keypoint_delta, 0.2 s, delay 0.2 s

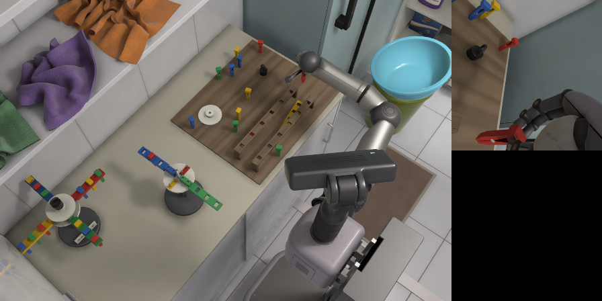R 237 1338 1045, 25 97 6, -23 0 97, 11, tips 13 29 104, 20 53 105, 6 53 105, -8 34 50. Base. Camera 2282, -3 88 47, 100 4 0

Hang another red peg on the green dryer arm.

R427468368495501525494500501t502513495i499494498m500493497r500501497 B500500500
